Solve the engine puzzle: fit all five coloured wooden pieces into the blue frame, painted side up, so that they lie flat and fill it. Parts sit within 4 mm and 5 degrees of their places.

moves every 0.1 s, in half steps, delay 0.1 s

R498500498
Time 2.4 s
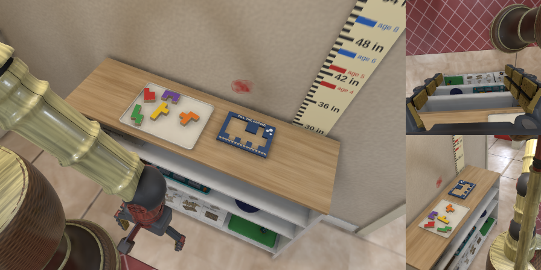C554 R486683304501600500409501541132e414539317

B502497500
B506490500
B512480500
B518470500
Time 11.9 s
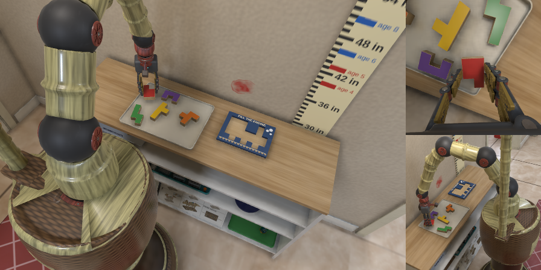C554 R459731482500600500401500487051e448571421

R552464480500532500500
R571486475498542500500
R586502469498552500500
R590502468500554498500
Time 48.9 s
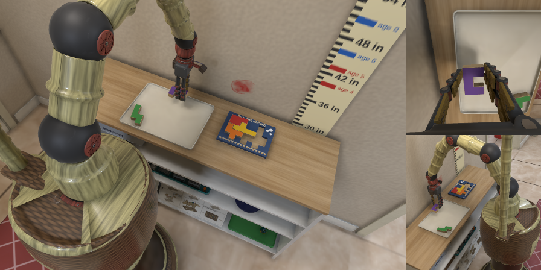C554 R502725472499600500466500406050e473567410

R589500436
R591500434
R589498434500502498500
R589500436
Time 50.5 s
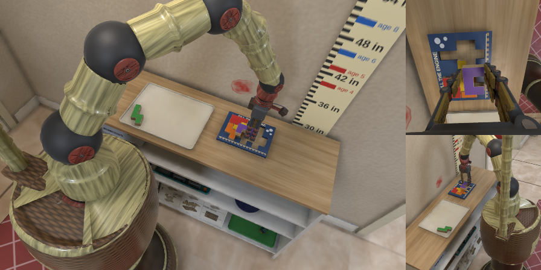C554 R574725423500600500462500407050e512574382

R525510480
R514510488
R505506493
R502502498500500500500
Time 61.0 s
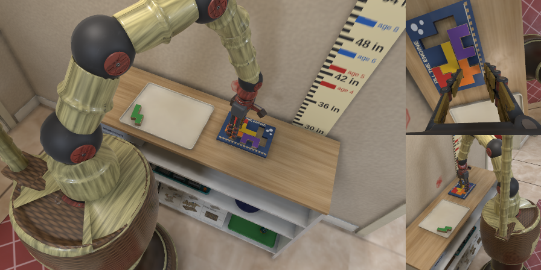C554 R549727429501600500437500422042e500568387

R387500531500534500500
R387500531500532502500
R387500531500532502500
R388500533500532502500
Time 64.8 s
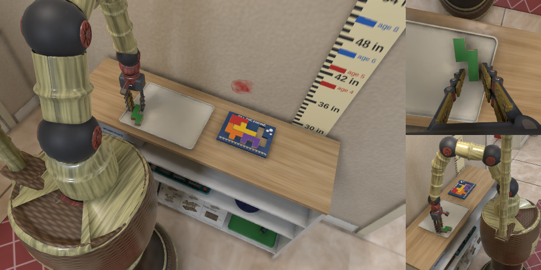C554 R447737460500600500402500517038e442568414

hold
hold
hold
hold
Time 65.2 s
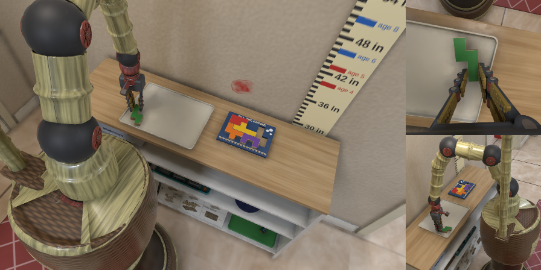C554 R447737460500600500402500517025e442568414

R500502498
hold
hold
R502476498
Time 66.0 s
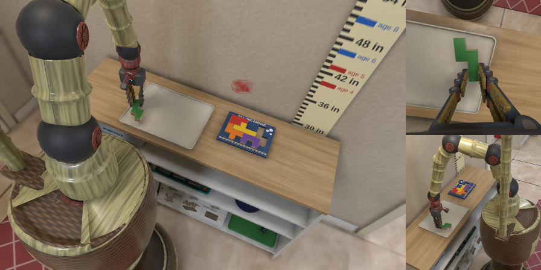C554 R449727460500600501401500517024e442562409

R580488484498504500500
R601500483500506500500
R610500481500506498500
R616498478500504498500
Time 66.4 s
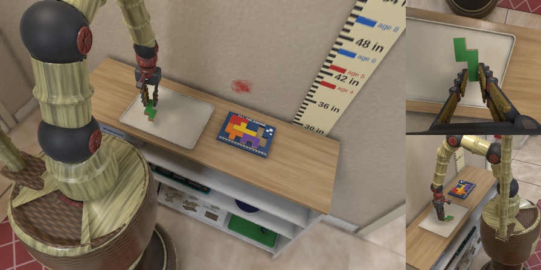C554 R470724457499600500402499521024e455559405

R616500476500504498500
R618500478500504498500
R618502478500506498500
R618500478500506498500
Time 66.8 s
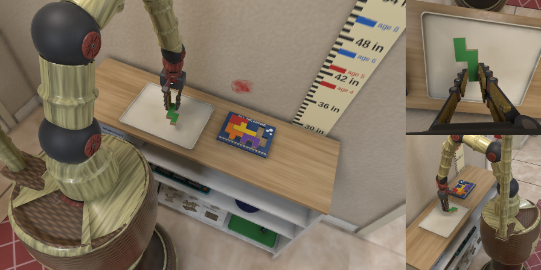C554 R494724453499600500403499524024e469561402

R618500478500506498500
R618500478
R618500480500504498500
R616502478500506498500
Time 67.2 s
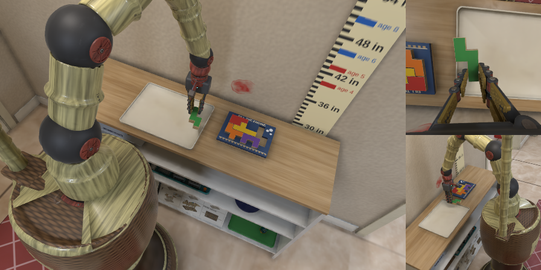C554 R515724449499600500404499526024e479563399

R618500480
R616500478500504498500
R616500478500506498500
R616500480502506498500
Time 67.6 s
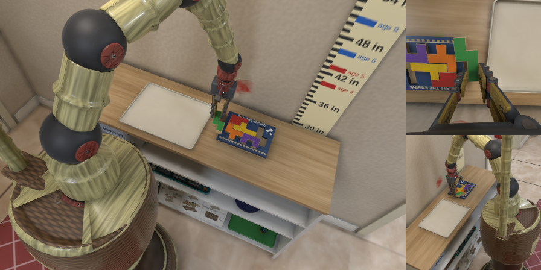C554 R543724445499600500405499531024e495569394

R616500480502506498500
R616498480
R614500479500504498500
R602500480500504498500
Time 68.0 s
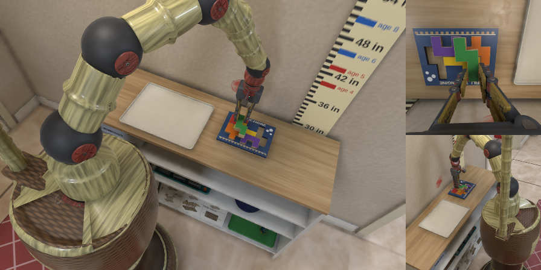C554 R567724441499600500406499534024e508576391

R589500484500504498500
R569502487499504496500
R553508490
R533512493500502498500
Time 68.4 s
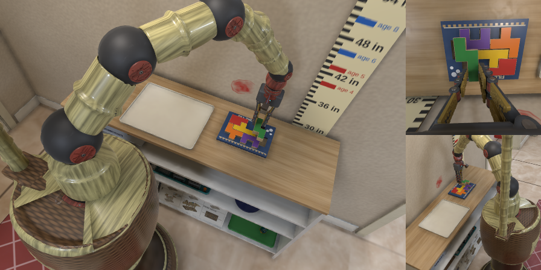C554 R583725439500600500407500536024e515583389

R519510495
R508506497
hold
hold
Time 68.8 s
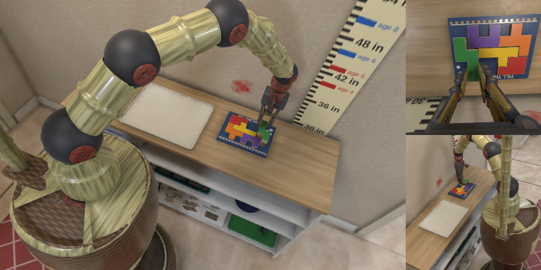C554 R586727439500600500407500537024e517585389

hold
R494506499
R494512501
R494514499
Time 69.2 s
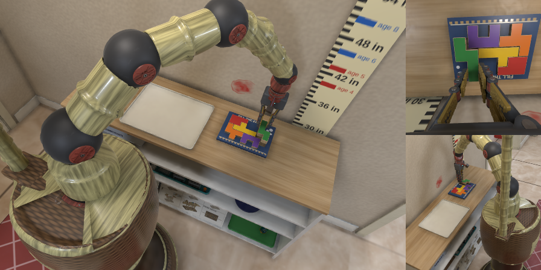C554 R586728439500600499407500537024e517586389

R498508498
R498504498
R498500498
hold
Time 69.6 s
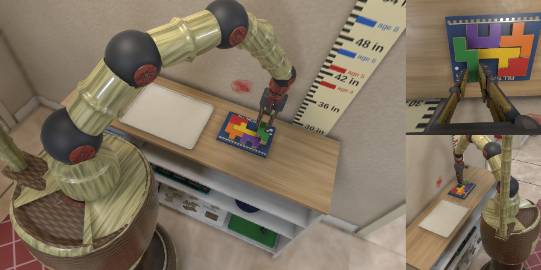C554 R585730439500600500407500537024e517587390

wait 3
R498502498
R498506498
R498510498
R498510498
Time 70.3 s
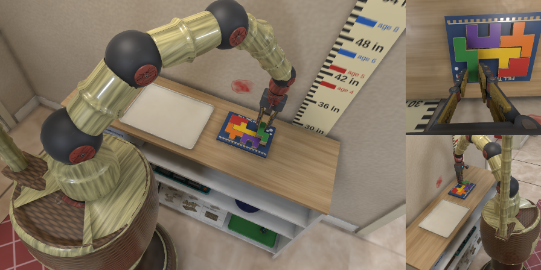C554 R585730439500600500407500537024e517587390

R497512496
R497510496
R498510498
R498510498
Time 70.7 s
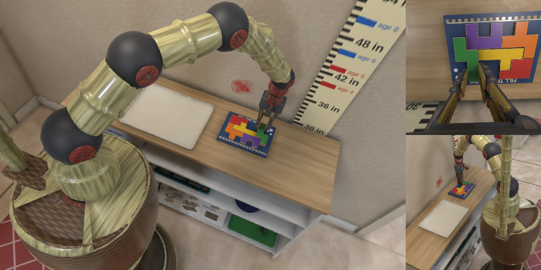C554 R585733439500600500407500537024e518589390

R498512498
R498510498
hold
hold
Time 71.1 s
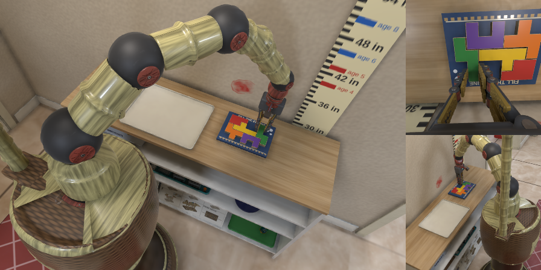C554 R586735439500600500407500537024e519591391

R496500499500500500510
R496500499500500500506
R498500498
hold
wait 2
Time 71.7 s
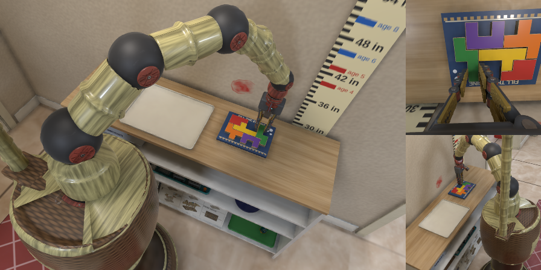C554 R586735439500600499407500537030e519591391

hold
R498486498
R498468498502500500540
R493444495502500500540
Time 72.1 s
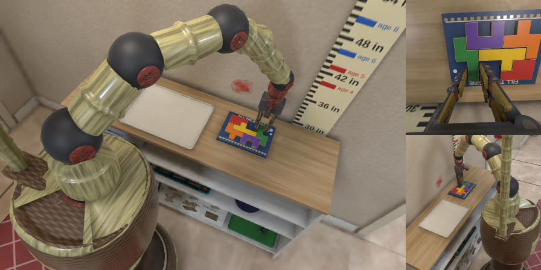C554 R586734439500600500407500537030e518591391

R489426492500500500540
R480416487500500500540
R473414482500500500540
R468420477500500500540
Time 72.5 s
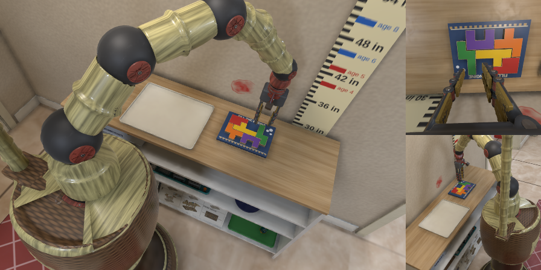C554 R582717436501600500407500537049e512576386

R468428477500500500540
R473446480498500502540
R479464485498500502533
R487482492
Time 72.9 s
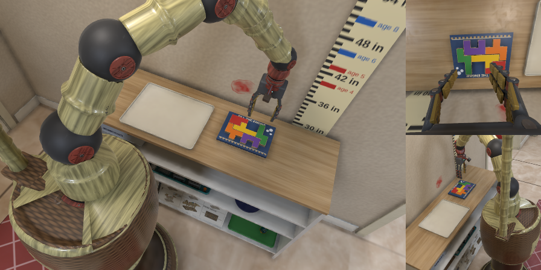C554 R577706433501600500407501537080e507567382

R493494495
hold
hold
hold
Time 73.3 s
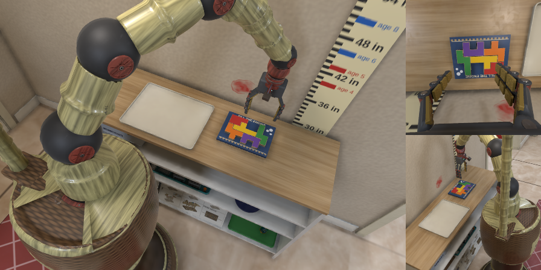C554 R576704432500600500407500537100e506565382

hold
R496498499
R494498499
hold
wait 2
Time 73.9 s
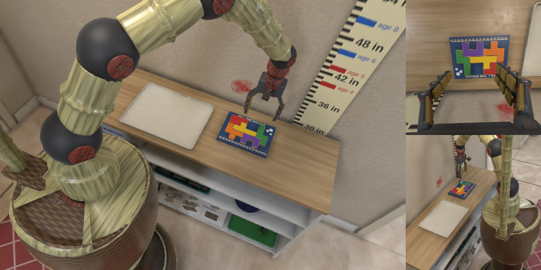C554 R576704432500600500407500537100e506564382

hold
hold
hold
hold
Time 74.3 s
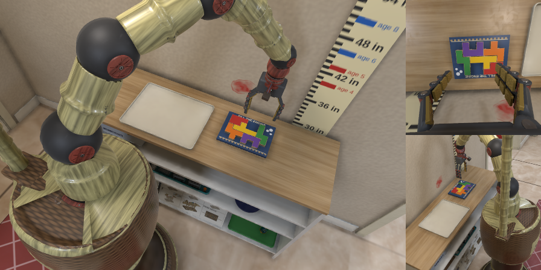C554 R576704432500600500407500537100e506565382

hold
hold
hold
